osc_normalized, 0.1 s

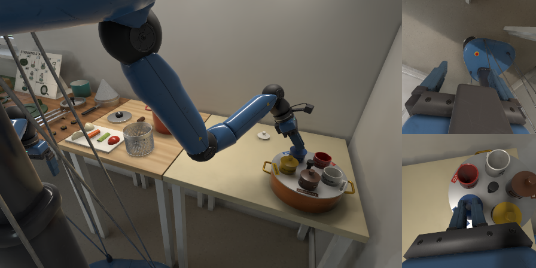R 339 -708 144, -15 -55 -82, -96 27 0, 16. L 231 248 63, 0 0 -100, 0 -100 0, 94. Base. Camera -376 -369 627, 85 4 -53, 5 -100 1

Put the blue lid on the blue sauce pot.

[0.000, -0.001, -0.002, 0.000, 0.000, 0.000, 0.25, 0.000, 0.000, 0.000, 0.000, 0.000, 0.000, -1.00, 0.000, 0.000, 0.000]
